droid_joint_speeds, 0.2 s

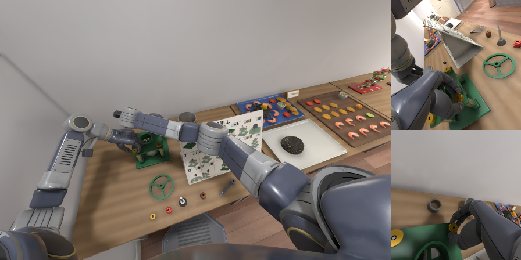R joints -26 68 -64 41 19 -89 90, 577 127 138, 0 0 -100, 89 -46 0, 17, tips 14 29 124, 24 61 126, 6 61 125, -10 43 56, -22 42 51. L joints 57 49 -64 84 80 -93 -68, 461 226 138, 0 -1 -100, -9 100 -1, 18, tips 15 -29 124, 24 -62 125, 6 -62 126, -10 -43 56, -22 -42 51. Torso joints 696. Base. Camera 109 -10 690, 61 -10 -79, -17 -99 0

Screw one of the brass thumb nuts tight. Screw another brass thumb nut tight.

[0.07, 0.19, -0.57, -0.01, 0.53, 0.07, 0.18, 0.98, 0.000, 0.000, 0.000, 0.000, 0.000, 0.000, 0.000, 0.000, 0.000, 0.000, 0.000, 0.000, 0.000, 0.000, 0.000, 0.00, 0.00, 0.00, 0.00, 0.00, 0.00, 0.00, 0.97, 0.000, 0.000, 0.000, 0.000, 0.000, 0.000, 0.000, 0.000, 0.000, 0.000, 0.000, 0.000, 0.000, 0.000, 0.000, -0.002, 0.000, 0.000, 0.00]
